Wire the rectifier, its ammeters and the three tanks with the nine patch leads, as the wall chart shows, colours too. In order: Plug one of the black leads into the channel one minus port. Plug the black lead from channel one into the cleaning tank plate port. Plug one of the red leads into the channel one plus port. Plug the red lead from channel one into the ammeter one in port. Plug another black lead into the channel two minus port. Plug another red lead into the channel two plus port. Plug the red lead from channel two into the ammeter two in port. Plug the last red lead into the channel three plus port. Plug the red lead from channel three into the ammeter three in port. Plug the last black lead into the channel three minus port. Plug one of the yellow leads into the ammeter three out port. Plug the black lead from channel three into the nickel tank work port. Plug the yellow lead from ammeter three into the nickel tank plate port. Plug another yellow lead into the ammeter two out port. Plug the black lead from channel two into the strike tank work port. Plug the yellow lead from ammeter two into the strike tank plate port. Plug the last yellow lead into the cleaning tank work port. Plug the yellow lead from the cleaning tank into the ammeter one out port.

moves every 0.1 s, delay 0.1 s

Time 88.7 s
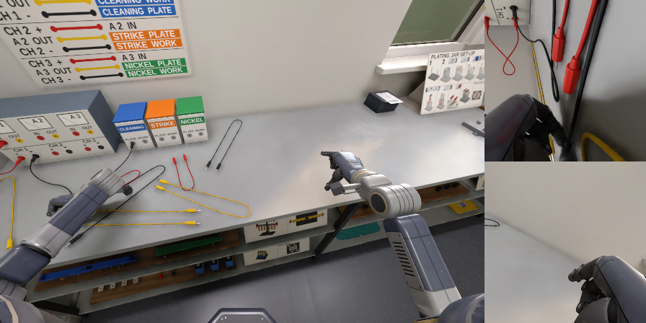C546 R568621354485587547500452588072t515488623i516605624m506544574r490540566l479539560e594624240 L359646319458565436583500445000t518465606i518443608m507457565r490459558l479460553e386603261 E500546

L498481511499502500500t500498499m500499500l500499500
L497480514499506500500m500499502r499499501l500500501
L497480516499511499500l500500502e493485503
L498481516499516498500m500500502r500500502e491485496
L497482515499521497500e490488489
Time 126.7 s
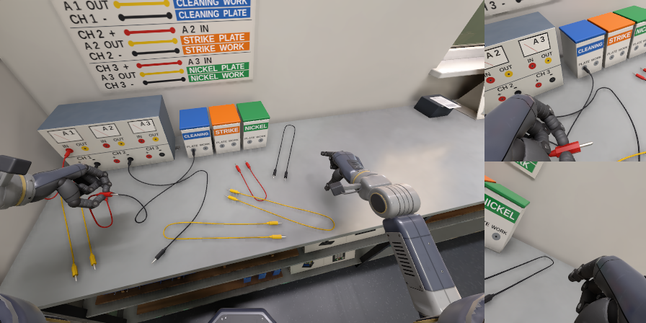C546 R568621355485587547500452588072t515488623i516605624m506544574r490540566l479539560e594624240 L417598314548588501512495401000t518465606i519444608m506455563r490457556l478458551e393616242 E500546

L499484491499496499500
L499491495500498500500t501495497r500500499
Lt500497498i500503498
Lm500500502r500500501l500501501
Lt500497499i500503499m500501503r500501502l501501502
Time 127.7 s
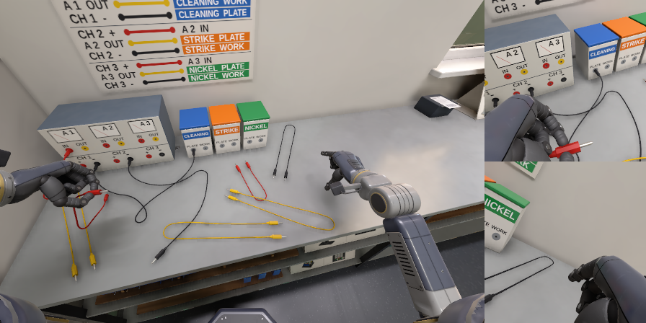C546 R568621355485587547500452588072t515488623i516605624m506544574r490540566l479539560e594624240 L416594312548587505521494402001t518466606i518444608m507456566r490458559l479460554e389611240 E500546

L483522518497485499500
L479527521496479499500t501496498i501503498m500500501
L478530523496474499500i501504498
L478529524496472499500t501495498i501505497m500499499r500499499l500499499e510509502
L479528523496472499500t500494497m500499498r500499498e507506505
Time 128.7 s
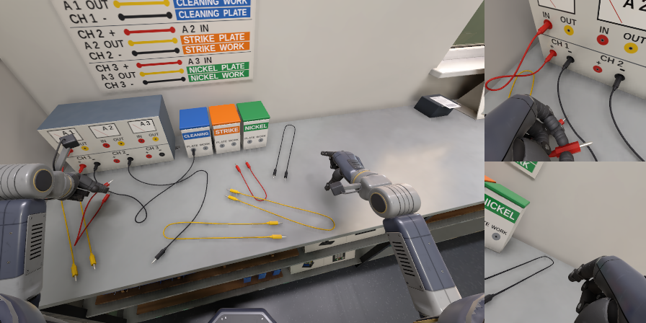C546 R568621355485587547500452588072t515488623i516605624m506544574r490540566l479539560e594624240 L394623338539586532588476458000t518465606i519444608m507456564r490457557l478459552e398620247 E500546

L482523528498472496500e500495524
L483521531499473496500e500493529
L485518533499475496500e500491532
L487515533500478497500e500488533
L489511532500481497500
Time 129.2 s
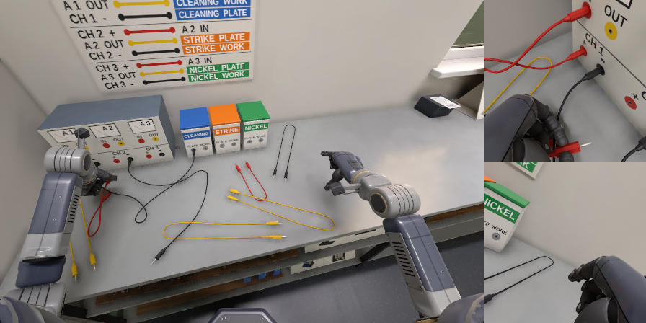C546 R568621354485587547500452588072t515488623i516605624m506544574r490540566l479539560e594624240 L384635356527585545594467506000t518465606i519444608m507455563r490457556l478459551e399618261 E500546

L491507528501485498500
L494504525501489499500
L496502519500494499500
L497500513
L498499507501500500500t501496498i501504498l500500499
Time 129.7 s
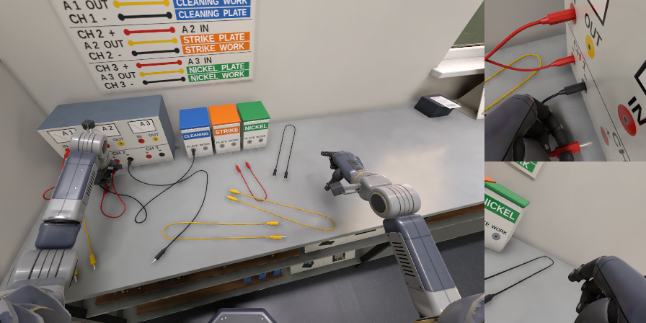C546 R568621354485587547500452588072t515488623i516605624m506544574r490540566l479539560e594624239 L380639370519584550590464525000t518465606i519444608m507455563r490457556l478459551e400611275 E500546

Lt500497499i500503499l500499500
Lm500501502r500501501l500500501
Lr500501502l501501502
Lm500501503r500501503l501501502
hold
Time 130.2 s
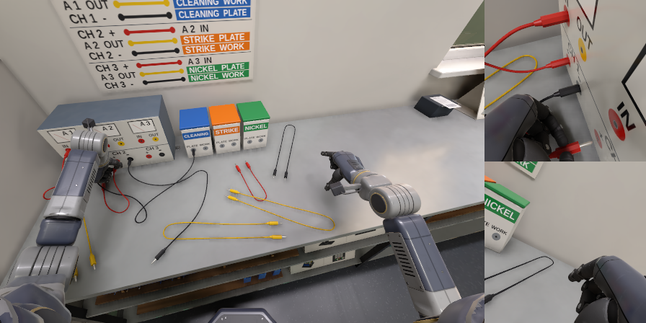C546 R568621354485587547500452588072t515488623i516605624m506544574r490540566l479539560e594624239 L379639371519584551590464525000t517465606i518444608m507456565r490458558l478459552e400610277 E500546

hold
hold
hold
hold
hold
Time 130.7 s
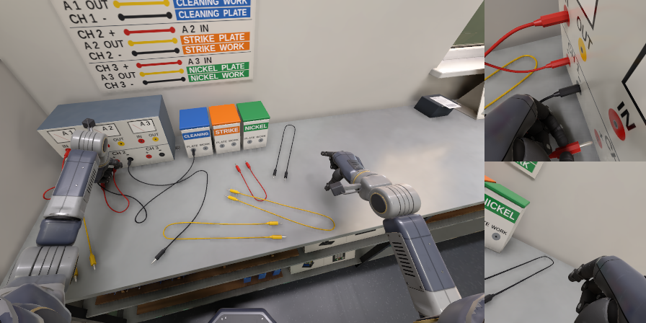C546 R568621354485587547500452588072t515488623i516605624m506544574r490540566l479539560e594624239 L379639371520584551590464525000t517465606i518444609m507456566r490458559l478459553e400610277 E500546

hold
L499499501
L498498502499499500500
L499498502
L499499502
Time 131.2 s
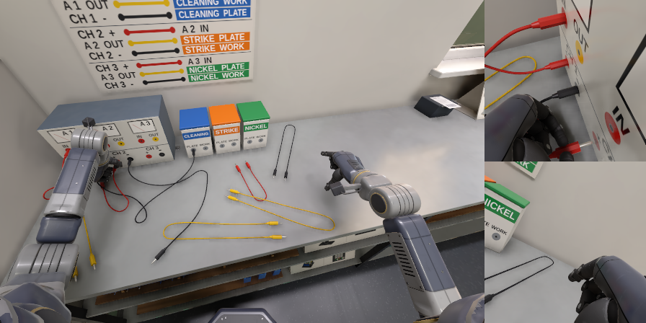C546 R568621354485587547500452588072t515488623i516605624m506544574r490540566l479539560e594624239 L379639372519584550590464526000t517465606i518444609m507456566r490458559l478459553e400609278 E500546

L499499503
L500499502
L500499502
hold
L500499500
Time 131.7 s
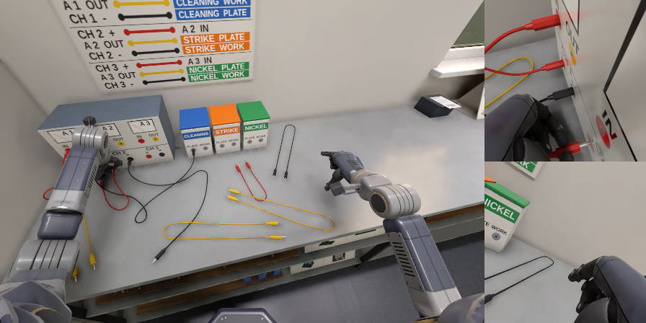C546 R568621354485587547500452588072t515488623i516605624m506544574r490540566l479539560e594624239 L378639374519584550590464526000t517465606i518444609m507456566r490458559l478459553e400608280 E500546

hold
hold
hold
hold
hold
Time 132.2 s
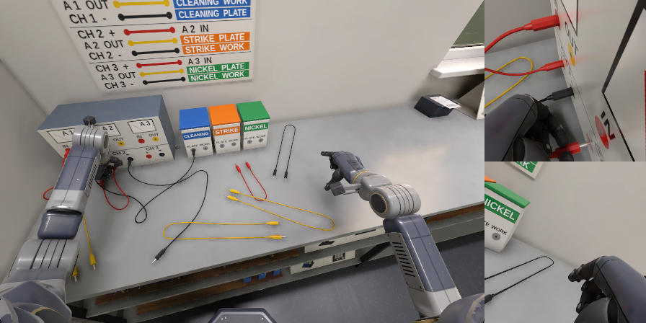C546 R568621354485587547500452588072t515488623i516605624m506544574r490540566l479539560e594624239 L378639374519584550590464526000t517465606i518444609m507456566r490458559l478459553e400608280 E500546

L500499500t501496498i501504497m500500501l500501501
L500499502t501493496i501507495l500500501
L500499502501500501500t502489494i502510493m500500499r500500499l500500499
L500499502t502488494i502511493m500499498r500499498
L499499503500500500500t502486492i503514491m500500497l500499498
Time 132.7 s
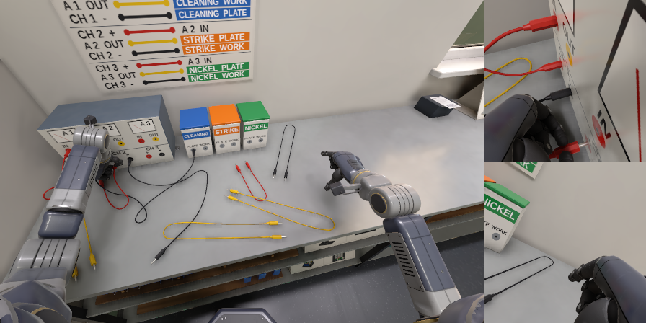C546 R568621354485587547500452588072t515488623i516605624m506544574r490540566l479539560e594624240 L378639374519584551590465526000t517465606i519444608m507456566r490458559l478459553e400608280 E500546

L499498503t503483491i504516490m500499498r500499498
L500498504t503481489i502518487m500499498l500499499
L500499503t505479487i504519486
L499498503t505477485i505521484
L499498503t505478485
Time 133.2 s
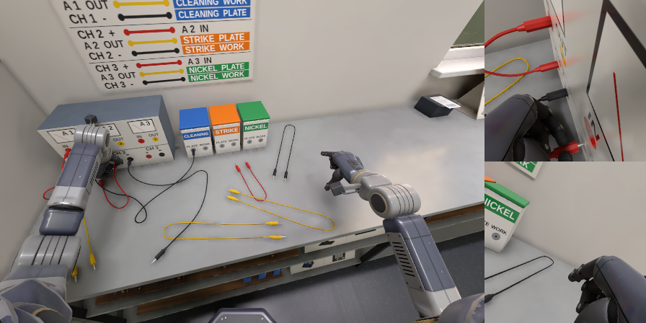C546 R568621354485587547500452588072t515488623i516605624m506544574r490540566l479539560e594624240 L378639376519584550590465526000t516464606i519444608m507455563r490457557l478458551e400607281 E500546

L499498504
L498498504i505521483l501500499
L498498505
L498499506
L498499506
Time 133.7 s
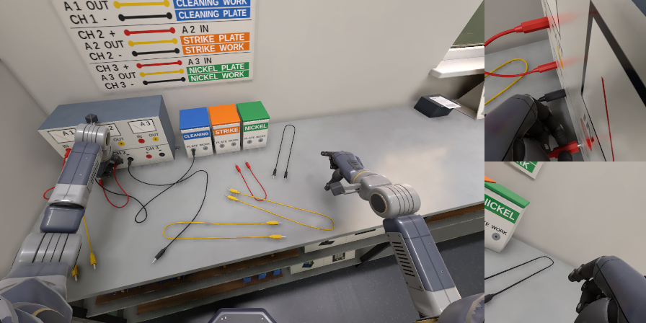C546 R568621355485587547501452588072t515488623i516605624m506544574r490540566l479539560e594624240 L378639377519585550590465526000t516463606i518444609m507455563r490457556l478458551e400606283 E500546

L498499506
L498499507
L498499505
hold
hold
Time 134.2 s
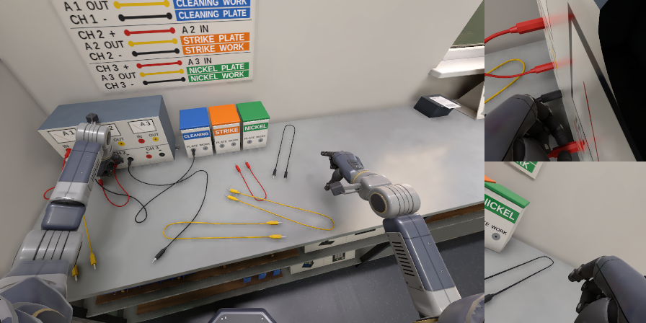C546 R568621355485587547501452588072t515488623i516605624m506544574r490540566l479539560e594624240 L378639378519584550590465526000t516463606i518444609m507455563r490457556l478458551e401605284 E500546

hold
L499498501
L500498498
L500499496
L501499495e496500496
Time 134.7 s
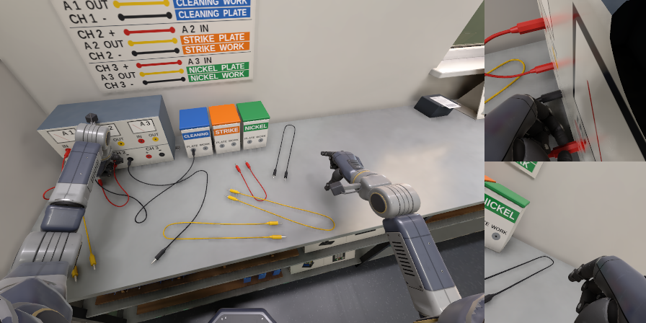C546 R568621354485587547500452588072t515488623i516605624m506544574r490540566l479539560e594624240 L378639377519584551590465526000t516463606i519444609m507455563r490457556l478458551e401606282 E500546

L501499495
Lt504481488i505520485r500499499
Lt504478486i505521483
hold
L501499498t504478485
hold
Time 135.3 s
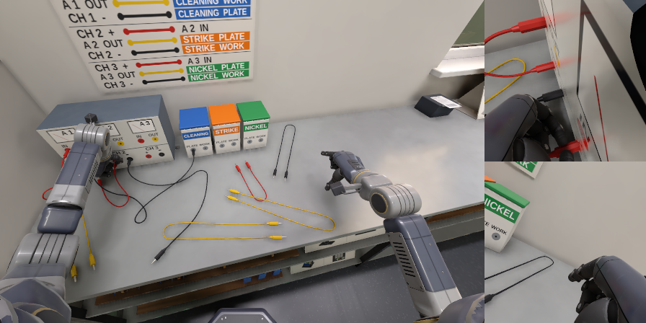C546 R568621354485587547500452588072t515488623i516605624m506544574r490540566l479539560e594624239 L378639377519584550590465526000t518464606i518444609m507455563r490456556l478458550e400605281 E500546

L500499498
hold
L500499499500500500500
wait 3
Lt503479487i505520484
Lt501489494i502511493
Lt500501500i500501500
Lt500502500i500499500
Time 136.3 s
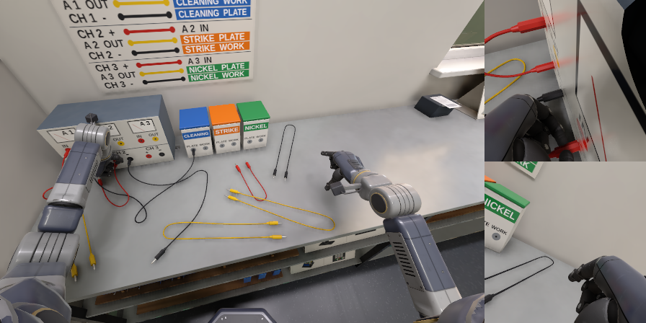C546 R568621354485587547500452588072t515488623i516605624m506544574r490540566l479539560e594624239 L378639377519584550590465525000t518464606i518444609m507455563r490456556l478458550e400605282 E500546

Lt501503500i500497500
Lt500504501i499496500
Lt500505500i499493499m500501503r500502502l500501502
L501499499i499495499m500502507r500501503l500501503
Lt500501499m500502507r500502507l501502506
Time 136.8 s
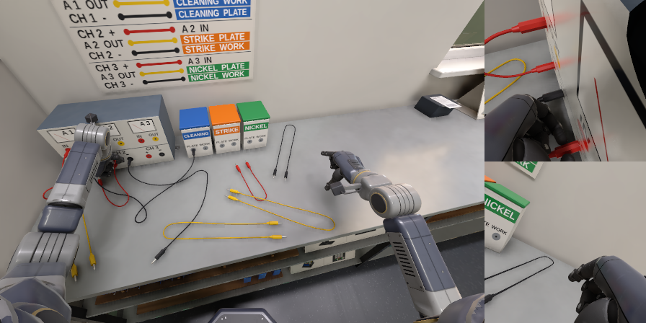C546 R568621354485587547500452588072t515488623i516605624m506544574r490540566l479539560e594624239 L378639377519584550590465526006t518469607i518439609m507455563r490457556l478458551e400605282 E500546

Lt500499500m500501507r500500505l501502505
Li500501500m500500505r500501503l500501502
Lr500500502l500501503
Lr500500502l500500502
Lr500500502
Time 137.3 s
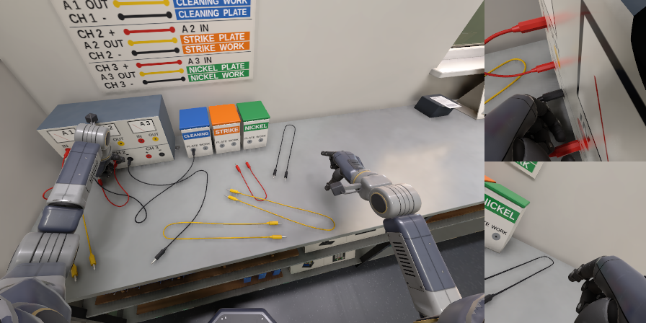C546 R568621354485587547500452588072t515488623i516605624m506544574r490540566l479539560e594624239 L378638377519584550590465526007t518469606i518437608m507457573r490459562l478461556e400605282 E500546

Lr500500502l500500502
Lt500501500i500499500
L501495493t500502500i500498500r500501501
L503487484r500501501
L504482477499505501500
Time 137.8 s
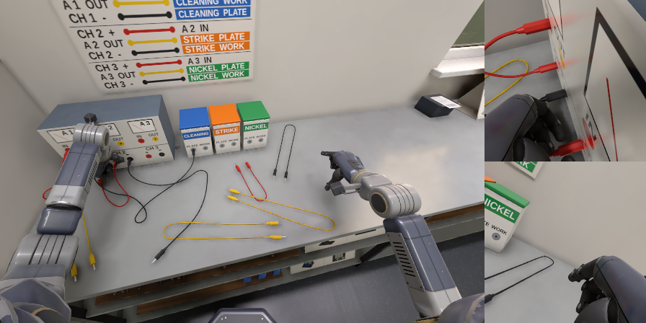C546 R568621354485587547500452588072t515488623i516605624m506544574r490540566l479539560e594624239 L379637375519584550590465526009t518470606i518436608m507457574r490459565l478461560e400606281 E500546

L504481474497513502500
L505484475495521504500
L505488478494527505500e487499481
L504491480493530506500e486497481
L503492481494531507500e488497482
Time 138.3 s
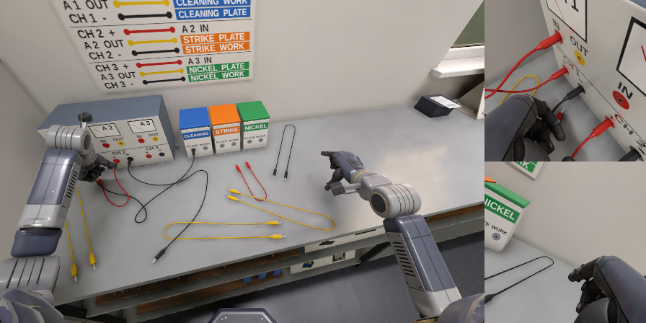C546 R568621354485587547500452588072t515488623i516605624m506544574r490540566l479539560e594624240 L381629362528589535596472495010t518471606i518435608m507457574r490460566l478461560e395608271 E500546

L503494482495531508500
L503496482495530508500
L503498482496530509500
L504500482498530509500
L504503482499530509500e495503476
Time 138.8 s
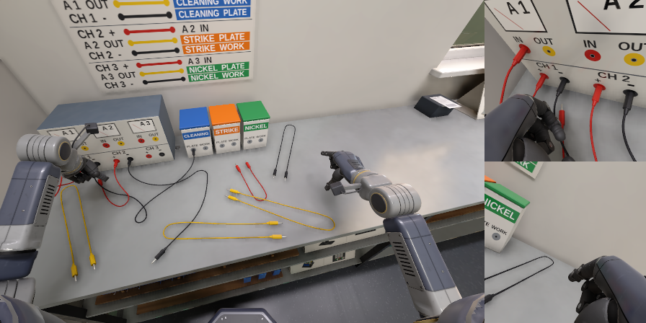C546 R568621354485587547500452588072t515488623i516605624m506544574r490540566l479539560e594624240 L383627351526596510581484443010t518471606i518435608m507457574r490460566l478461560e390608261 E500546

L503506482500530509500
L503508483500528509500
L503511485501527509500
L502513488502524508500
L502513490502520506500e505506482
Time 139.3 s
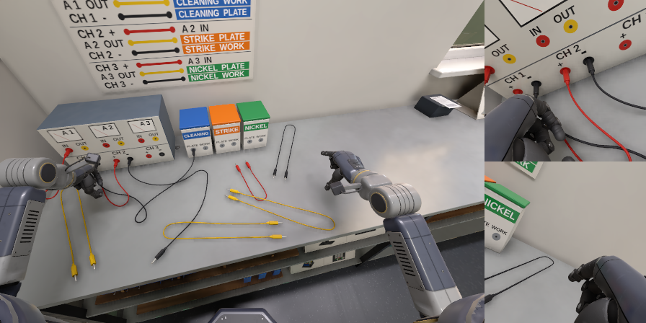C546 R568620354485587547500452588072t515488623i516605624m506544574r490540566l479539560e595624240 L384632342511599500541496409010t518471606i518435608m507457574r490460566l478461560e389612247 E500546

L502513492502515504500e504505486
L501512495502510503500e505505490
L501508497501505501500
hold
hold
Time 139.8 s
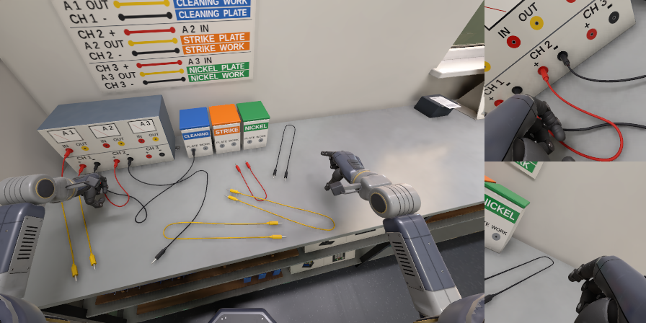C546 R568621354485587547500452588072t515488623i516605624m506544574r490540566l479539560e594624240 L384638339505600501521500402010t518471606i518435608m507457574r490460566l478461560e392615240 E500546

L501500499t500499500i500501500
L504501500t500495500i501505500
L508503501
L513506502i501505500
L515509503i500505500
L512510502t500499500i500505500
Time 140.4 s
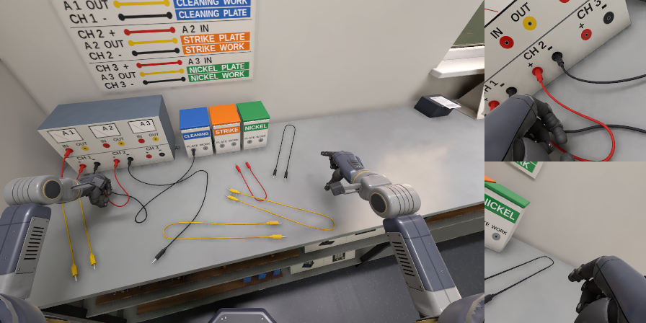C546 R568621354485587547500452588072t515488623i516605624m506544574r490540566l479539560e594624240 L388640340505600501522500402003t518466606i519440608m507457574r490460566l478461560e394616241 E500546

L508510501t500498500i500505500
L504509500t500497500i501505500
L502507500t500497500i501505500
Lt500497500
L500500499t500497500
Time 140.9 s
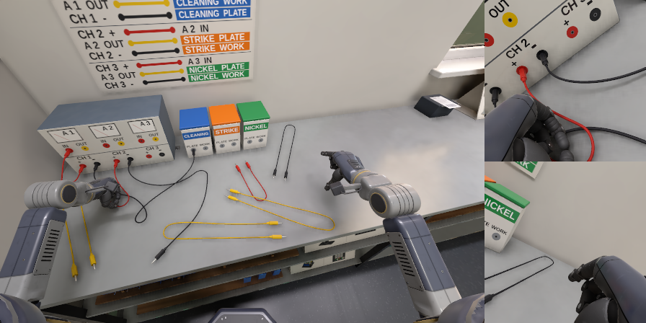C546 R568621354485587547500452588072t515488623i516605624m506544574r490540566l479539560e594624240 L391646341505600501522500402000t518463607i519447608m507457574r490460566l478461560e397619241 E500546

Lt500496500
Lt500495499
Lt500499499i500502499
L501501499500501501500t500498498i500503498m500500498r500500498l501499498
L501503499m500500497r500500497l501500497
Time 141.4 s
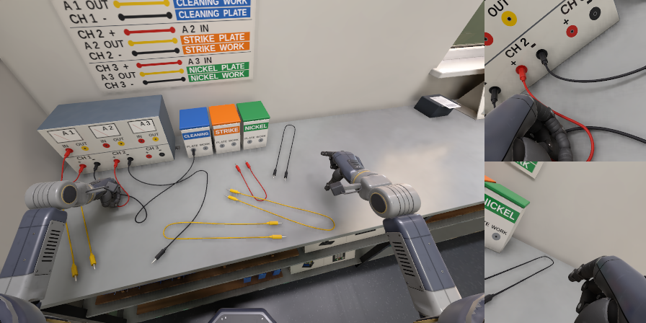C546 R568621354485587547500452588072t515488623i516605624m506544574r490540566l479539560e594624240 L391646341505600501521500402000t518461607i519449608m507457573r490460566l478461559e397619241 E500546

L501504499m500500497l501500497
L500504500t500497498i501504497m500500497r500500497l500500498
L500503500t501495497i502506496m500500497r500500497l500499498
L500503499t501494497i502507496m500500497l500500498
Lm500500497r500500497l501499498
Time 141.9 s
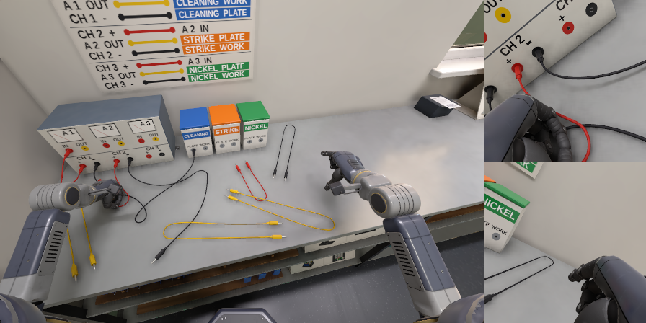C546 R568621354485587547500452588072t515488623i516605624m506544574r490540566l479539560e594624240 L392648341504600501521500402000t518460606i522450607m507456569r490460561l479460556e397620241 E500546

L500501499m500500497l500499498
Li496505497m500500497r500500497l500499498
Lm500500497r500499498l500500498
Lm500499498r499499498l500499498
Li501507496m500499498
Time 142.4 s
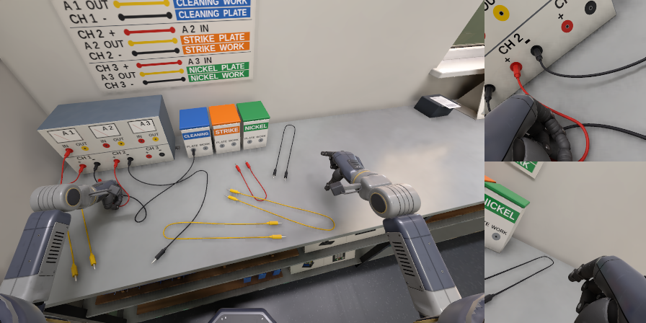C546 R568621354485587547500452588072t515488623i516605624m506544574r490540566l479539560e594624240 L391649341504600501521500402000t517461606i519450608m507456564r491459558l479460553e398620240 E500546

Lm500499499r499499499l500499499
L500499497t501493497r500499499
L501499495r500499499
L501499492t501493497i499506496r500499499
L500499489r500499499e501501492
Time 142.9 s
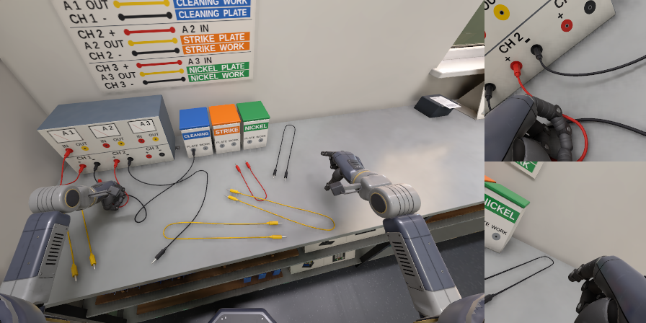C546 R568621354485587547500452588072t515488623i516605624m506544574r490540566l479539560e594624240 L392649340504600501521500402000t517460606i522451608m507455563r490458556l478458551e398621240 E500546

L501500487
L501500485
L501499482
L501499480
L501500480
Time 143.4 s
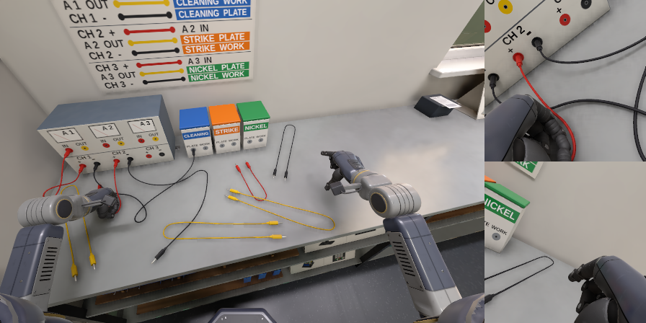C546 R568621354485587547500452588072t515488623i516605624m506544574r490540566l479539560e594624240 L392648332504600502521501402000t516460606i519450608m507455563r490457556l478458551e402623233 E500546

L500500481
L501500483
L501501485i502508495e512506494
L501501487e513507498
L501500490e511506500
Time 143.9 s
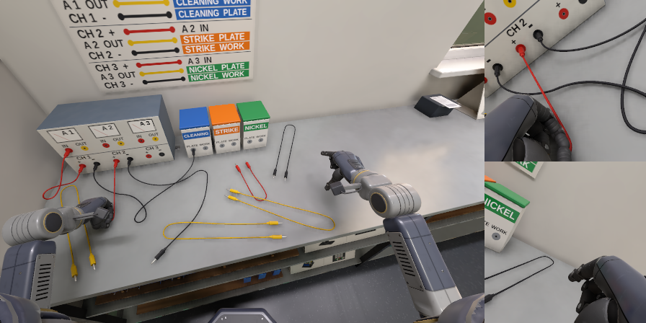C546 R568621354485587547500452588072t515488623i516605624m506544574r490540566l479539560e595624240 L392648324504600502521501402000t517458606i519448609m507455563r490457556l478458551e408626227 E500546

L501498494e507504503
L501494498e502502506
L501489501e499501510
L500486503e498501513
L500485503e497500514
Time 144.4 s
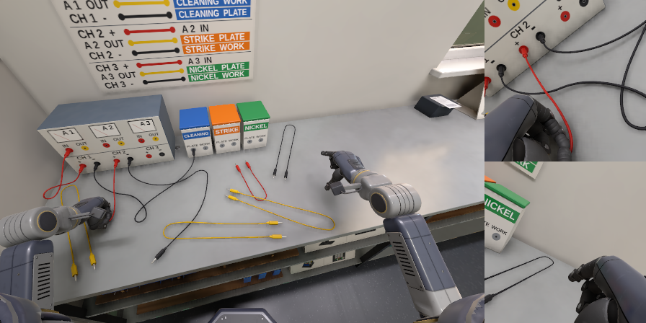C546 R568620355485587547500452588072t515488623i516605624m506544574r490540566l479539560e594624240 L392645323504600501521500402000t517459606i519449608m507455563r490457556l478458551e411628229 E500546

L500485503e497499513
L500487502e497499511
L500491501500500500500e498500508
Le499500505
L500499500
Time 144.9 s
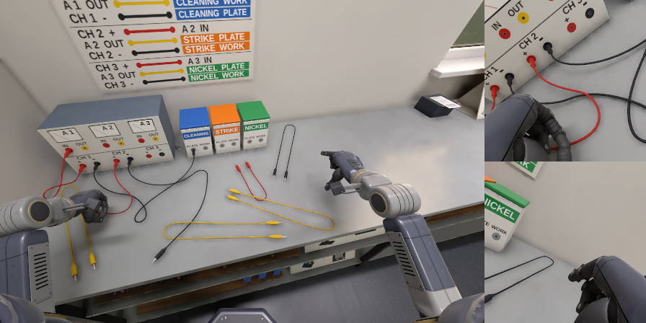C546 R568621355485587547500452588072t515488623i516605624m506544574r490540566l479539560e594624240 L392638324504600501521500402000t517459606i519449608m507455563r490457556l478458551e410629235 E500546

Li501505496
Lt501499499i501501498
Lm500500502r500500502l500500501
L499499499t501500499r500501502
L492497499499502502500t501503500i500497499m500501504r500500503l501501503
L483494498499504506500t500508500i498490500m499500506r500501504l500501503
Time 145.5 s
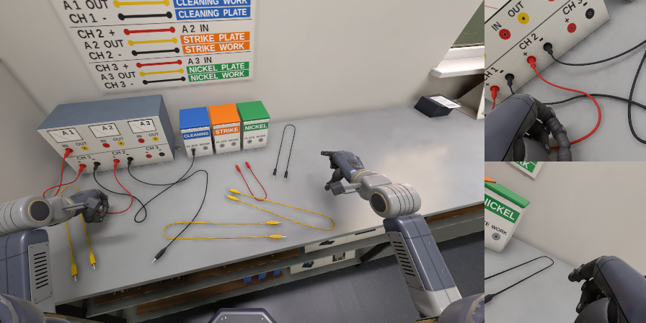C546 R568621355485587547500452588072t515488623i516605624m506544574r490540566l479539560e594624240 L392638324504600501521500402000t517460606i520448608m507455564r490458557l478458552e410628235 E500546

L477489494499508511500t500512501i498486501m499500506r500502507l501502506
L473486492498511516500i498489501m500500506r500502506l500501503
L471488497498513519500i499494500m500500502r500501505
L471493505499514520500m500501503l500500502
L473500513501514520500
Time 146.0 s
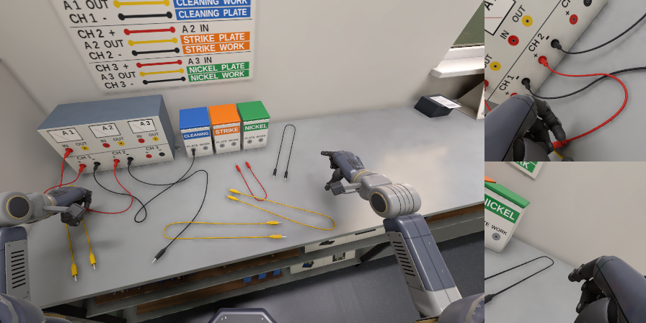C546 R568620355485587547500452588072t515488623i516605624m506544574r490540566l479539560e594624240 L376633323477597500501500400012t517472606i518434608m506456572r490460565l478460557e401622234 E500546

L477504518502513519500e493494499
L481507518502511517500t500499500i500501500
L484509517502509514500
L488509514502507509500
L492507510502504505500
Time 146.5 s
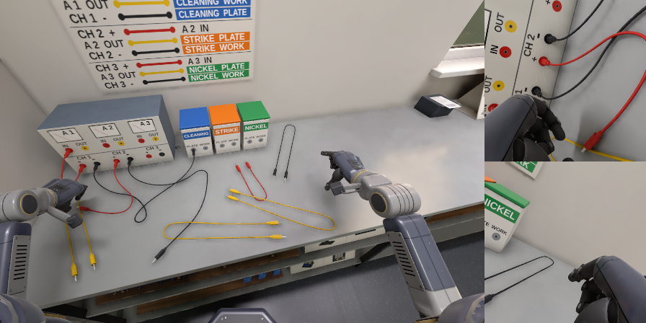C546 R568621355485587547500452588072t515488623i516605624m506544574r490540566l479539560e594624240 L363636333449586510480499402011t517471607i518435608m506457574r490460566l478461559e398620235 E500546

L496504505
hold
hold
hold
hold
L503503499501501506500t500498500i500502500
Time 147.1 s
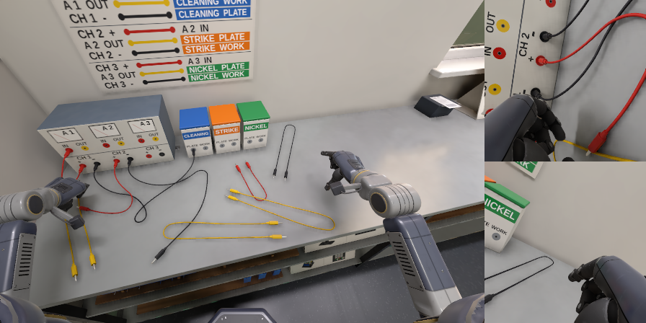C546 R568621355485587547500452588072t515488623i516605624m506544574r490540566l479539560e594624240 L362637335447584512478500403010t517471607i518435608m506457574r490460566l478461559e398620235 E500546

L505508499503501512500t500498499i500503499r500500499
L506512498504501514500t500498500i500502500r499500500
L507514498504501514500t500499499i500502499r500500499e535521494
L506514499503501512500t500499500i500501500r500500501e536519498
L504513499502501509500i500502499r501500500e531514500
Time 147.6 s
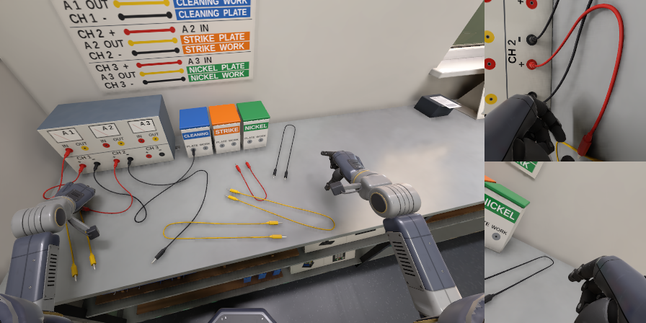C546 R568621355485587547500452588072t515488623i516605624m506544574r490540566l479539560e594624240 L363642335432571517476500403007t517469606i518437608m506457574r490460566l478461559e410628232 E500546

L502510499501500506500i500500501e522509501
L501507499e515506503
L500504499500500501500t500501500i500499500e510504503
L500502499r499500500e507503503
Le504502502
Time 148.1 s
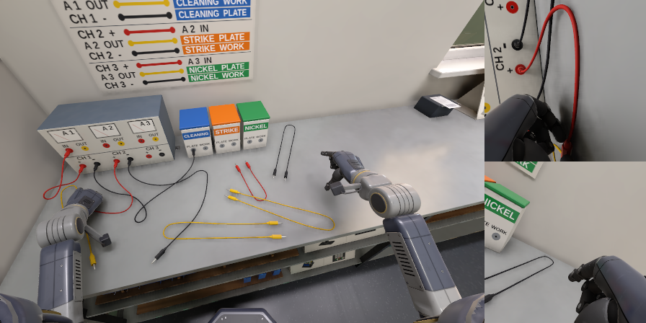C546 R568621355485587547500452588072t515488623i516605624m506544574r490540566l479539560e594624240 L364647335425564519476500403007t517469606i518437608m506457574r491460566l478461559e422633232 E500546

hold
Lt501500501
hold
Lt501497501i500504501
Lt500496500
Li500505500
L500501500t501497500i501506500
